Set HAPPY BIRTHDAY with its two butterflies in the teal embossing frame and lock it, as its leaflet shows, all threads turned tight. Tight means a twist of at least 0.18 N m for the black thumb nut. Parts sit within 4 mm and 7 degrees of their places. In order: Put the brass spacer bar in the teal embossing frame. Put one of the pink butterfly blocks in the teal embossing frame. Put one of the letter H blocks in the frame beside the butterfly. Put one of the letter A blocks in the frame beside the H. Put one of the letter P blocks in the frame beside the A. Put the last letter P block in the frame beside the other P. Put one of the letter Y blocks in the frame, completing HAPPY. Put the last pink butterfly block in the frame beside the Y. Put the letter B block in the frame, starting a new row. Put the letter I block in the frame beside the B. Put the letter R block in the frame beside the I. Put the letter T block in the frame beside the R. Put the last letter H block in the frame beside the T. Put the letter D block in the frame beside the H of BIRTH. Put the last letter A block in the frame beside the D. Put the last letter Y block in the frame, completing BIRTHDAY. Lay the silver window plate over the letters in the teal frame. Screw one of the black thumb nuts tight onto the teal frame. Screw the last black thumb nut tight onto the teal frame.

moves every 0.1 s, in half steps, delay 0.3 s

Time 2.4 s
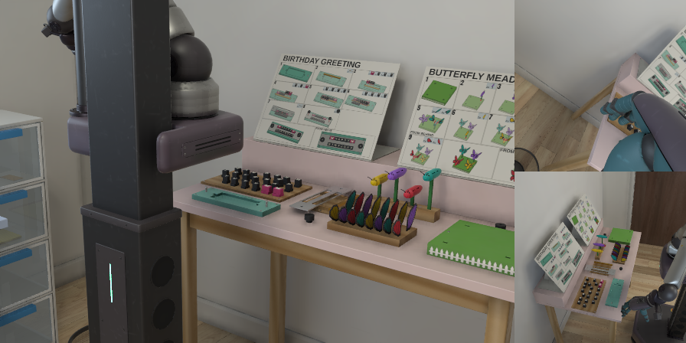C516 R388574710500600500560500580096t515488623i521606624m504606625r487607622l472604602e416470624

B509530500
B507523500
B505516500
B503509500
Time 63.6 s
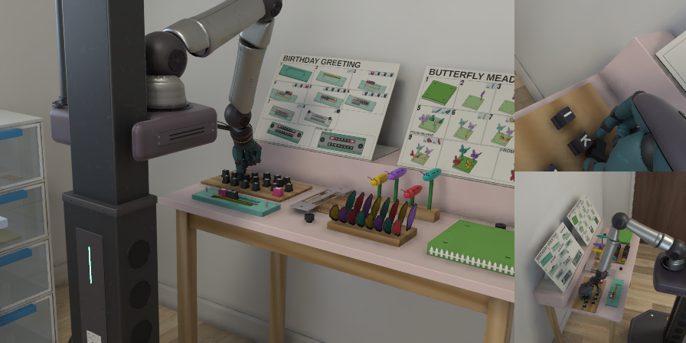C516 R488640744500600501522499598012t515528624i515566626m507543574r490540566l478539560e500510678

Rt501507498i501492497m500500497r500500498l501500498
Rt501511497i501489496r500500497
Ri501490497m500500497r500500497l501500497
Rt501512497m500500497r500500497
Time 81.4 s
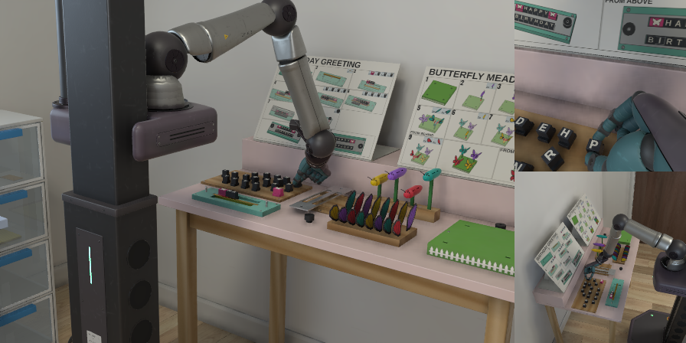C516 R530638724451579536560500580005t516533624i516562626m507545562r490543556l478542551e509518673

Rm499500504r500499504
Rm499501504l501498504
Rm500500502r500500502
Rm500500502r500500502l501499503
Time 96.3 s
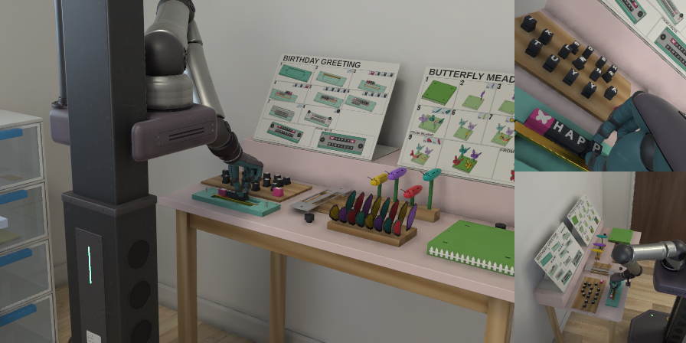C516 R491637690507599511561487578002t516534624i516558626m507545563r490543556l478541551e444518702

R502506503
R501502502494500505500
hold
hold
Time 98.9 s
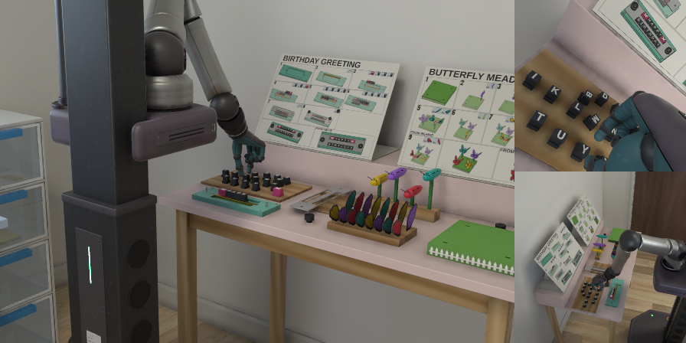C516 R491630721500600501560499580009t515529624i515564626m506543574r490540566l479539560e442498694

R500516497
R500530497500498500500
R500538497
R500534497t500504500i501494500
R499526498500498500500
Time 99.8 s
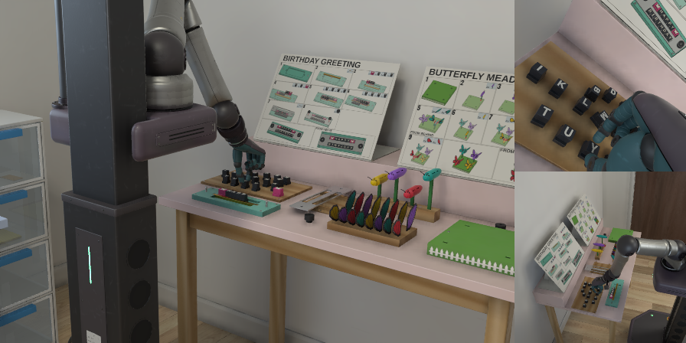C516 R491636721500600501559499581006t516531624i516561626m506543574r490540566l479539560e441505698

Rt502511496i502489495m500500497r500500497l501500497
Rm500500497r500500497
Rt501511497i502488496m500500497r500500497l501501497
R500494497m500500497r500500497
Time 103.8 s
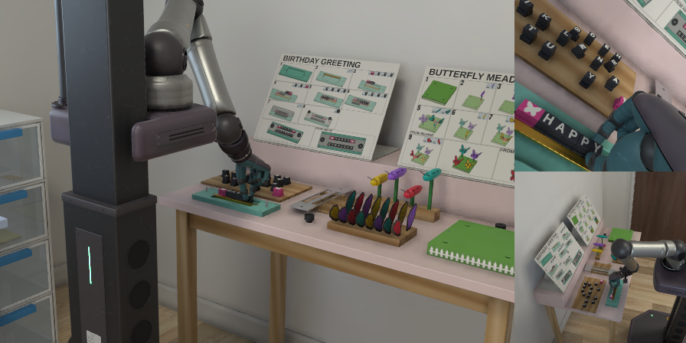C516 R494638688500600501561499580003t515534624i516557625m506546563r490543556l478542551e450514701

R499502498t501506498i501495498
Rt500501500i500499500
R498502497t500498500i500502500
R496498495t500496500i499504500e491506502
R496492495t500496500
R499484496t500498500
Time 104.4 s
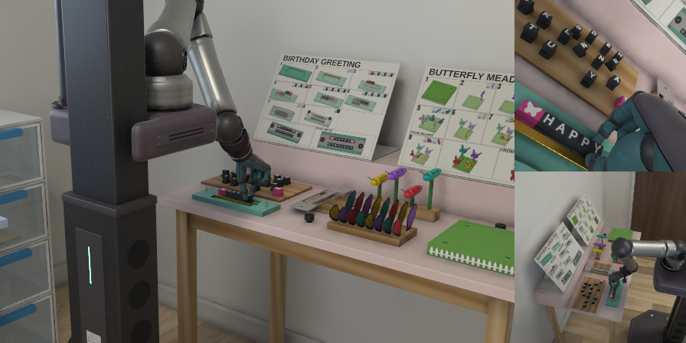C516 R494638688499600500561501580004t515532625i516558625m506546563r490543556l478542551e450513701

R500472497i500503500m500498504r500498504l501498503
R503464498i500502500m500497505r500499503l500499503
R512462506m500499505r500498506l500499504
R525466516m500500503r500499504l500499502
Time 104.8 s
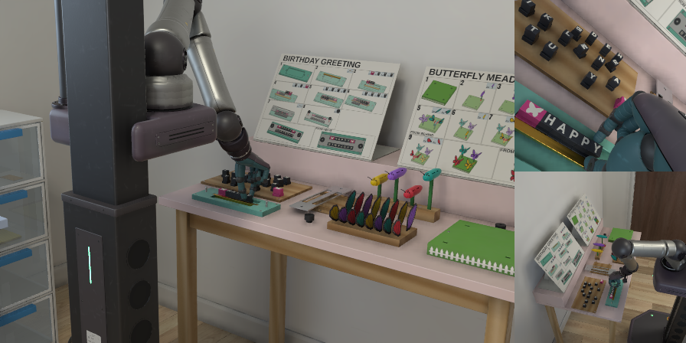C516 R493637688499600500561500580010t515529625i515562625m506545563r490543556l478542551e449513701

R549476536t500501500m500500502r500500504l500500502
R570486550502498499500m500500502r500500502l501498503e538476487
R583492561m500500502r500500502e544486489
R584496559500496497500m500500502r500500502l501499503e546494491
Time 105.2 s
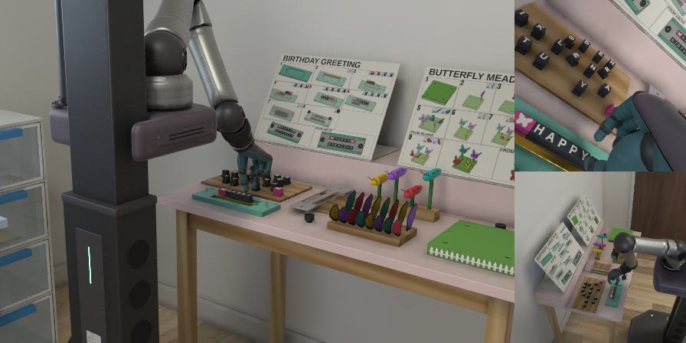C516 R496631690499600500561500580010t515529625i516564625m507543568r490541562l478540555e450506698

R571496552m500500502r500500502e538494491
R555496537m500500502r500499501e530498493
R531496522m500500502r500499501
Rm500500502
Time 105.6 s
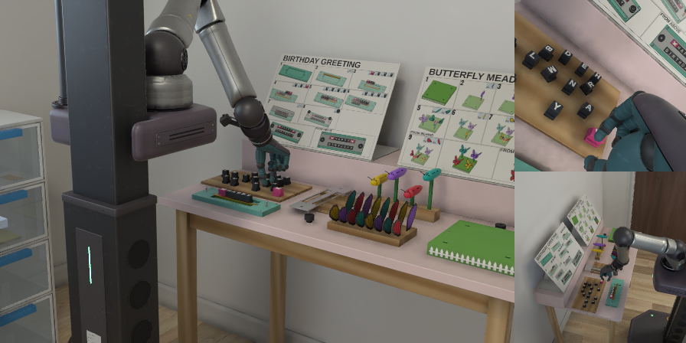C516 R509630700500600500559500580009t515530625i516564625m507543571r490541565l479539559e456503696

hold
Rm499501501
hold
hold
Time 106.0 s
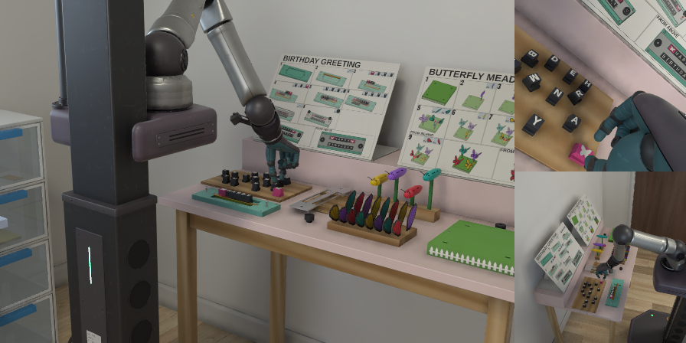C516 R514630704500600500559500581009t515530625i516564625m507543573r490540566l479539560e460502695

R500514497
R500530497
R499538496
R499536496t500506500i500496500
R500526497
R500518497t500506500i500495500
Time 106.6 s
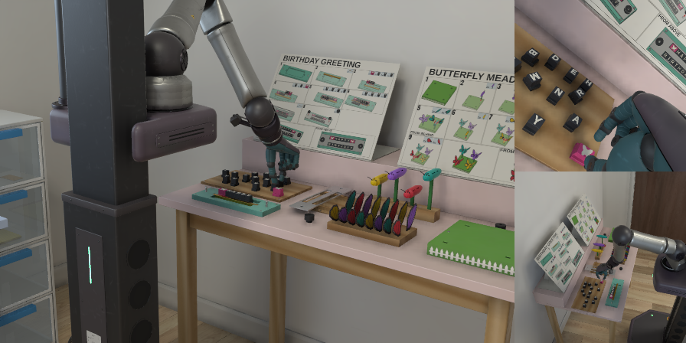C516 R514632704500600500559499581009t515530625i516564625m506544574r490540566l479539560e461504696

R500510497t500501500i500495500
Rt500504499i500496499
Rt501509497i501492497m500500498r500500498l500501498
Rt502513496i502490496m500500497r500500497l501500497
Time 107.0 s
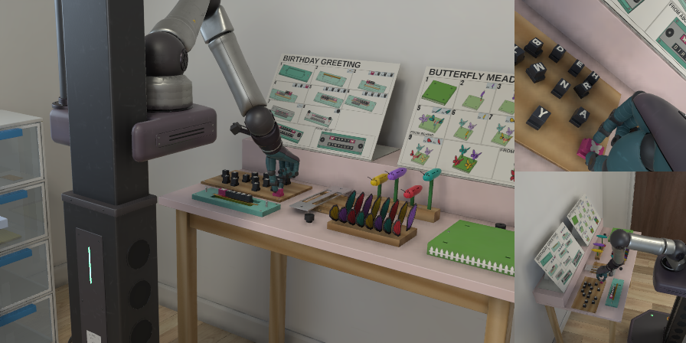C516 R514637704500600500559499581003t515534625i516561626m506544574r490540566l479539560e462509698

Rt501512496r500500497l501500497
Rt501513496i502489496m500500497r500500497l501500497
R500496497t501512496m500500497r500500497
R500488497m500500497r500500497l500500498
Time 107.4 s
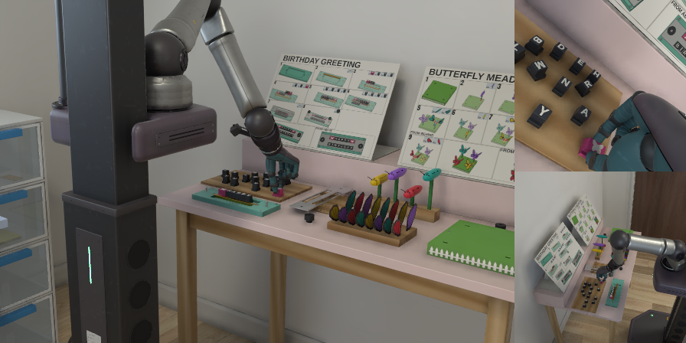C516 R514638703500600500559499581001t515535625i516559625m506544572r490540564l479539558e462510698

R500478497m500500497r500500497l500500498
R500466497
R496462491502502499500m500500497r500501497l500501498
R486462481503502498500e480474493
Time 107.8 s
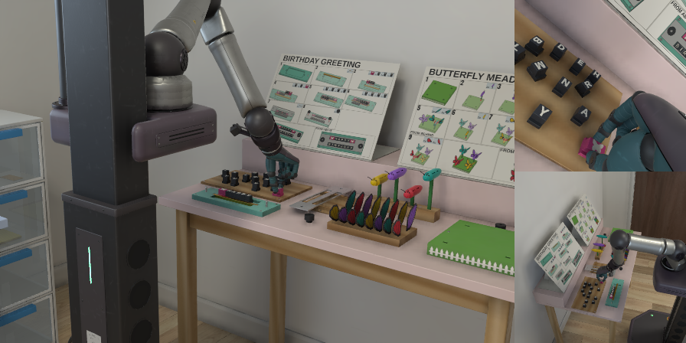C516 R514637704500600500559499581001t515536624i516559625m506544569r490540561l479539555e462510698

R467474460506502495500m500500497e468494504
R448488437510502493500r499501499l500501499e461522514
R436502421513502490500e467544522
R433506417513502490500e471560524
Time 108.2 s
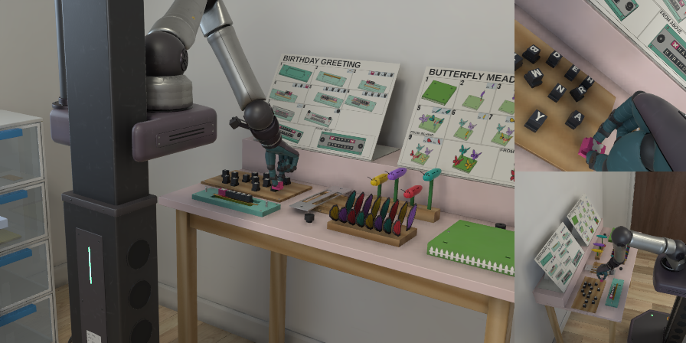C516 R514632703501600501559499580001t515536624i516560625m506544566r491540558l479540552e460504696

R442506426513502490500m500501499r500502499l500501499e478562524
R456504441510502493500
R472502459
hold
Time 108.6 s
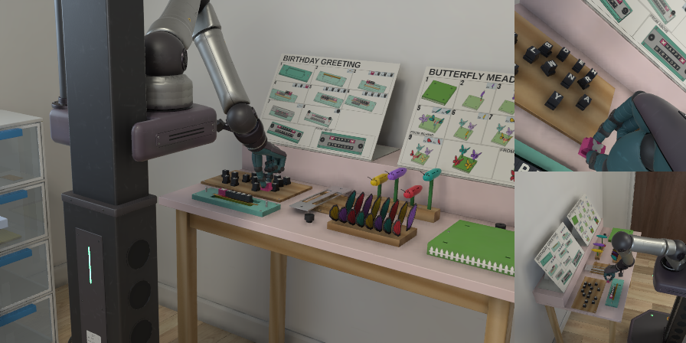C516 R506630694505600506560492579001t515536624i516560625m506544564r490541557l478541551e454509699

R494500489
hold
hold
hold
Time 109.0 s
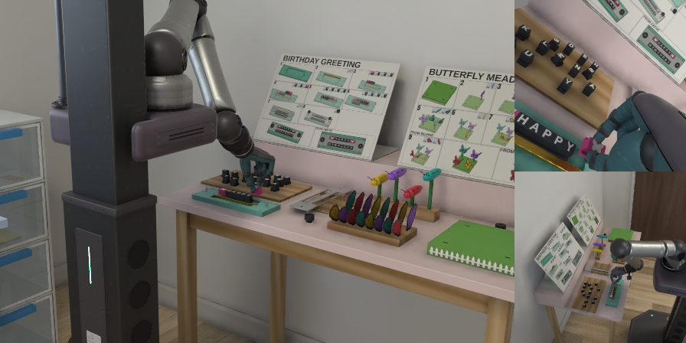C516 R498631684509599511561485578002t515536624i516560625m506545563r490543556l478542551e452516701

R502512499503498500500
R503524500
R503528500
R498522501
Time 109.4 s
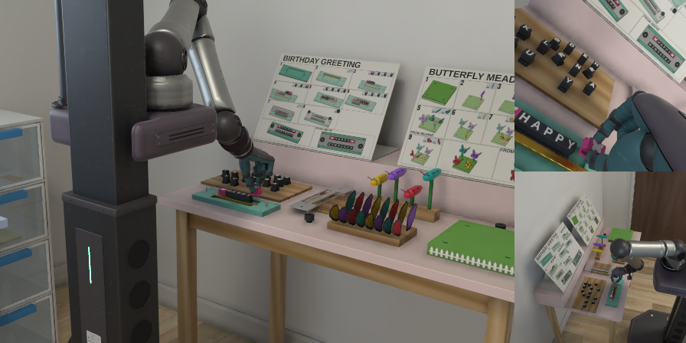C516 R498631684509599511561486578002t515536624i516560625m506545563r490543556l478542551e452516701

R497518500501500502500
R496514498
R499510496
R498506494
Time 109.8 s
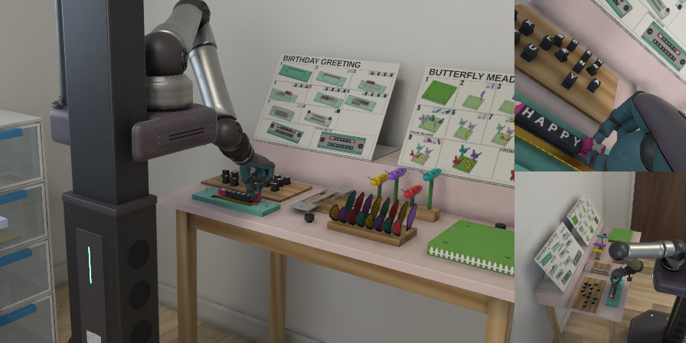C516 R498635684509599513560485579002t515536624i516560625m506545563r490543556l478542551e454521702

R500506497495500504500
R503508500489500508500
R505508504484500512500
R505510504484500512500
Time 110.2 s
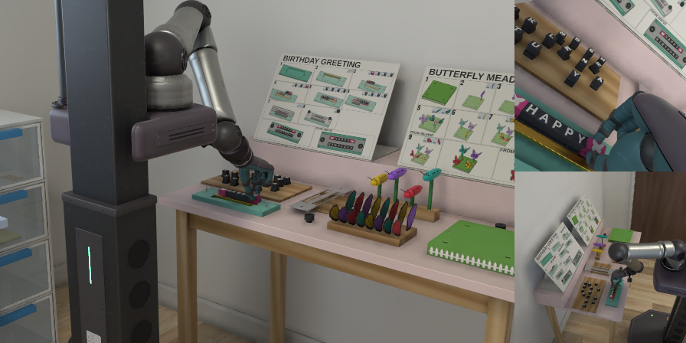C516 R498637684508599513560485578002t515535624i516559625m506545563r490543556l478542551e455523703

R504512502487500510500
R502512499
Rt502514496i501492498
Rt501514496i501490497
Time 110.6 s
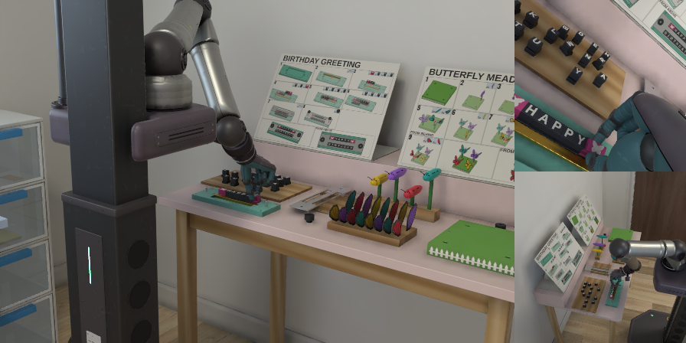C516 R498637685503600506561494579003t515534625i516558624m506545563r490543556l478542551e455518701

hold
R500512497
R500510497
R500506497
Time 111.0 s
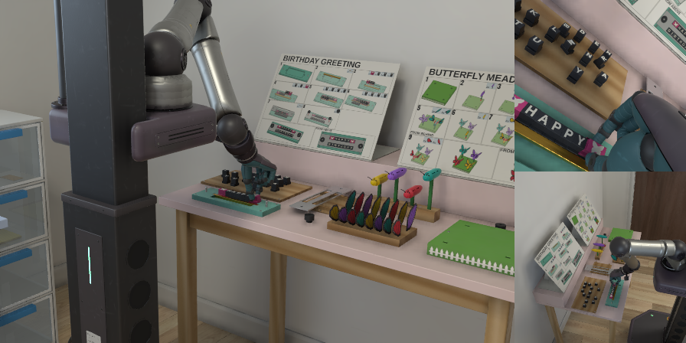C516 R498637685502600504561496579003t515533625i516558624m506545563r490543556l478542551e456516701

R500500497e491500502
R500492497e492492499
R499484496502500499500
R501476494508500494500
R500472493513500490500
R500476493516500488500
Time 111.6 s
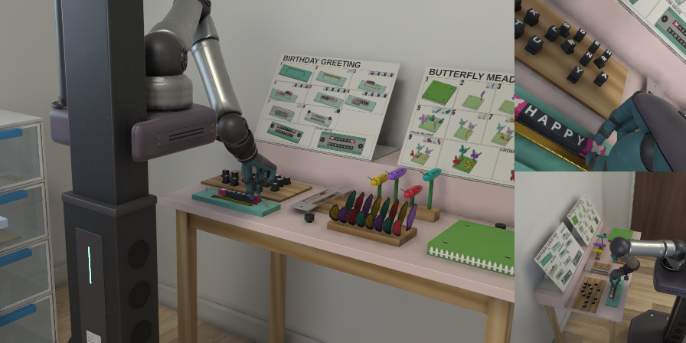C516 R498637685501600503561497579002t515534625i516558625m506545563r490543556l478542551e455515701

R500484493514500489500
hold
hold
hold
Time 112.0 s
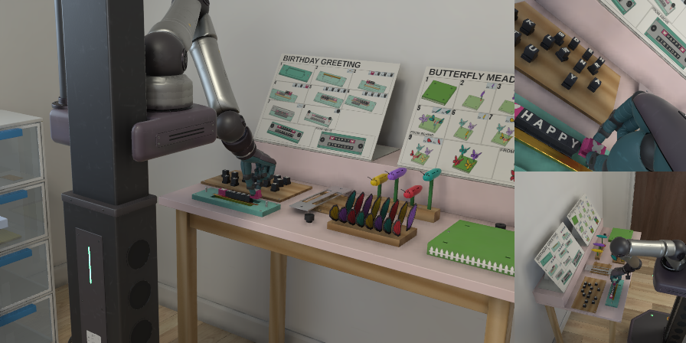C516 R498633685505600508561491579002t515535624i516559625m506545563r490543556l478542551e454515701

hold
R503510500501500504500
R504518499500500507500
R503522500
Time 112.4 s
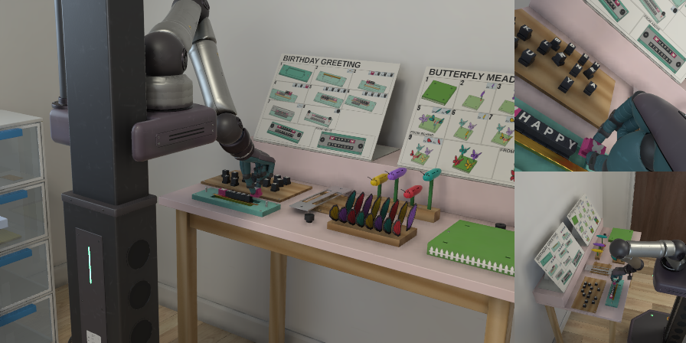C516 R498632684508599513560485579002t515535624i516559625m506545563r490543556l478542551e454517701

R500520500
R497516500
R497514500
R498510497
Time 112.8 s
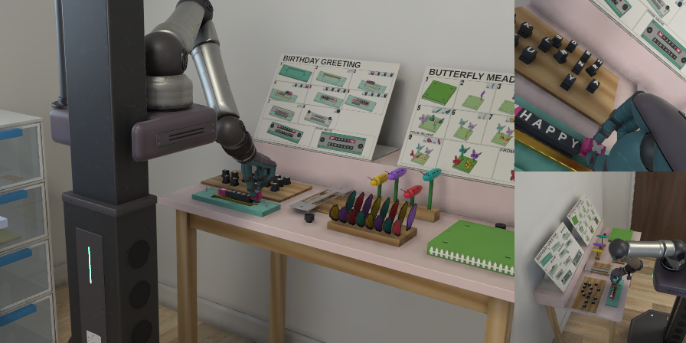C516 R499635685505599513560487579002t515535624i516559625m506545563r490543556l478542551e456519702

R498508494
R499506496496500505500
R502508499490500510500
R504510502484500512500
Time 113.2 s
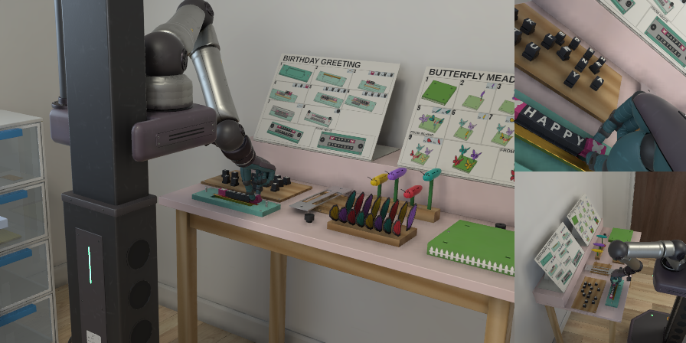C516 R498637685505599513561487578002t515535624i516559625m506545563r490543556l478542551e456521702

R504512502482500513500
R503512500
R502512499492500506500
hold
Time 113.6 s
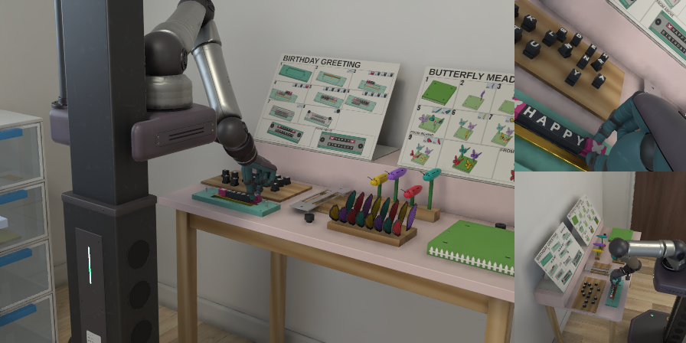C516 R498637685501600508561493579002t515534625i516558625m506545563r490543556l478542551e457518701

hold
hold
R500508497
R499504496
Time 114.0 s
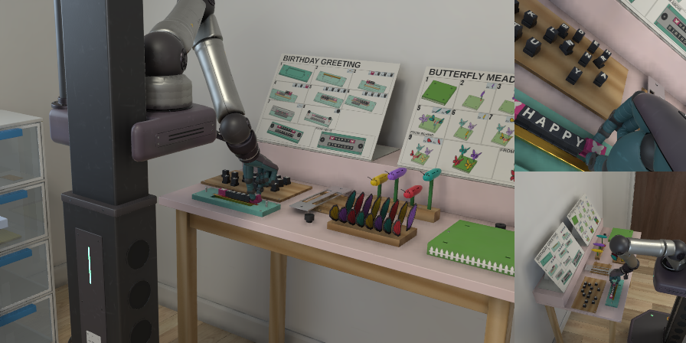C516 R499637685498600504561498579002t515534625i516558625m506545563r490543556l478542551e458515700

R499496496
R499488496e493488498
R499480496505500496500
R498474494511500492500
R500476493516500488500
R501482492516500488500
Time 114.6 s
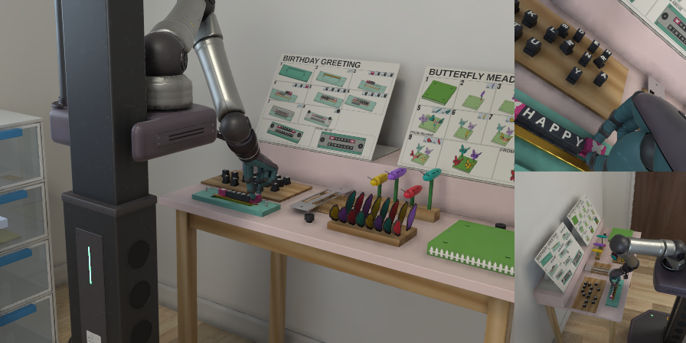C516 R499636685498600503561499579002t515535625i516559625m506545563r490543556l478542551e457513700

R501490494
hold
hold
R500498497
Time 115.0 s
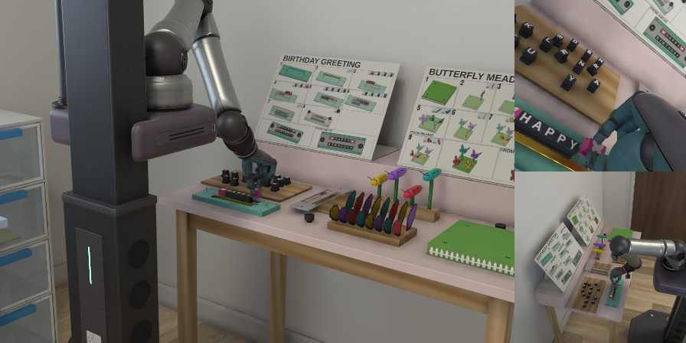C516 R499633685503599510561490579002t515535625i516559625m506545563r490543556l478542551e456515701

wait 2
R500508497
R499514496498502501500
R498520497
R496518498
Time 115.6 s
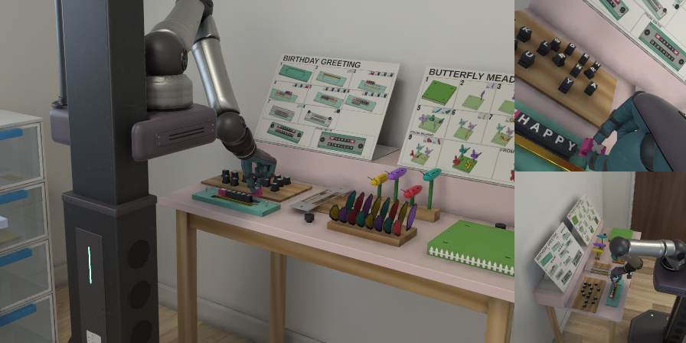C516 R499632685505599513561487578002t515535625i516559625m506545563r490543556l478542551e456516701

R497516500
R497514500
R498510497
R496506495498500501500
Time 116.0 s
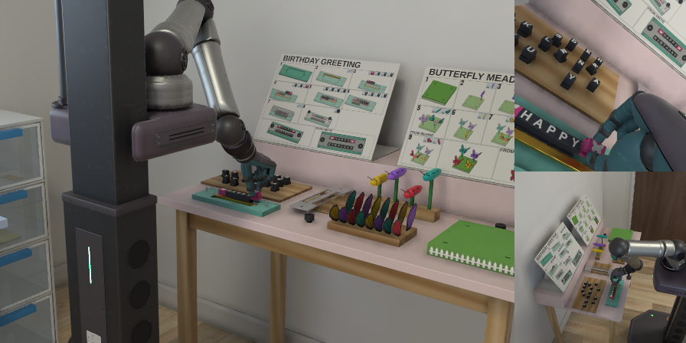C516 R498634684504599512561488578002t515535625i516559625m506545563r490543556l478542551e457518701

R500504497494500505500
R503506500489500508500
R505508504486500511500e500472493
R505508504484500512500e501472492
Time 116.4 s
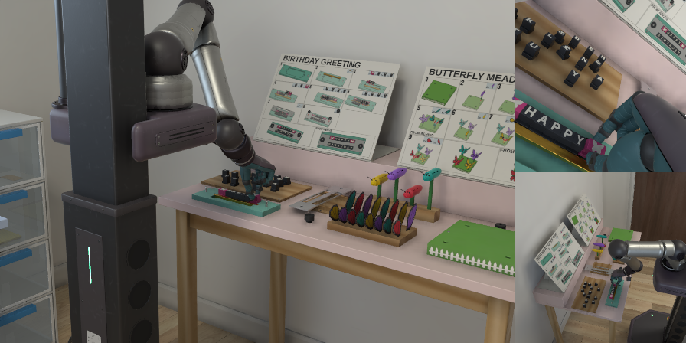C516 R498637684504599512561488578002t515535625i516559625m506545563r490543556l478542551e457520702

hold
R503502500
R502500499
hold
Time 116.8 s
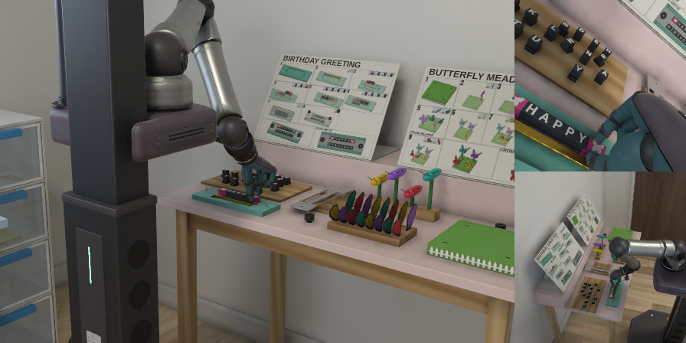C516 R498638685499600504562497578002t515535624i516559625m506545563r490543556l478542551e457516701

hold
Rt501506498i501494498
R502500496t500501500i500500501
Rt500498500i500502500
R502498496t500496500i500504500
R500492497
R500484497t500497500m500500501
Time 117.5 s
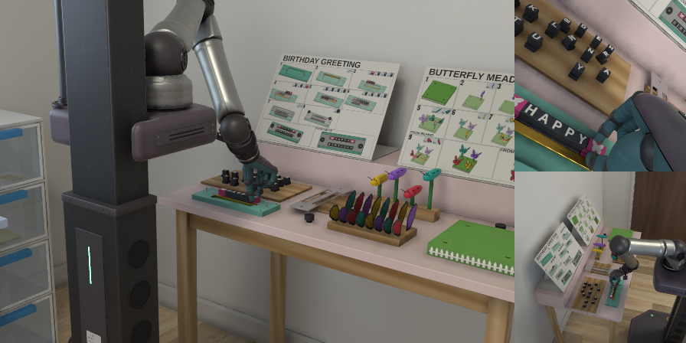C516 R498638685497600502562500579003t515534625i516559625m506545563r490543556l478542551e457515700

R498472497i499501500m500500502r500499502l500499501
R500464500m500499507r500498506l501498505
R499462516500506500500m500499504r500499504l500498504
R501466539500514500500m500499507r500497504l501498506
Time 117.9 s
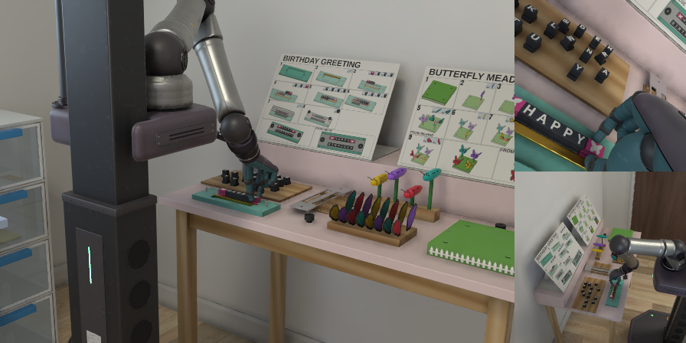C516 R499637685497600502562500578009t515530625i516563625m506545563r490543556l478542551e457514700

R501478574499528498500m500500505r500498504
R500488607499538498500m500500505l501500504e416456485
R498494631499544498500l500500502e402474489
R496496638499548498500m500500502r500501501e398494494
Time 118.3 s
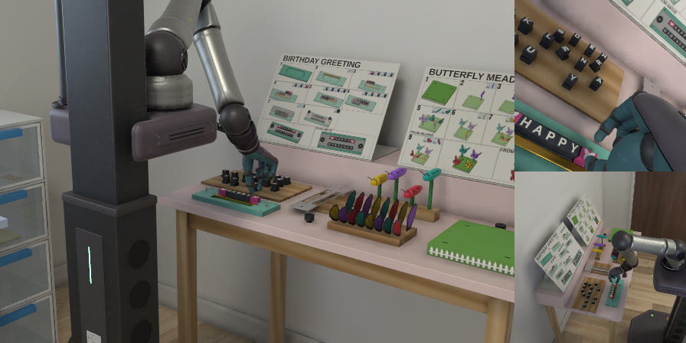C516 R498632687497600502564500577009t515529625i515564625m506544569r490541561l478539556e455506698

R495496641499550498500r500501501
R495496641499550498500r500501501
R495498641499548498500r500500501
R494496636500546497500
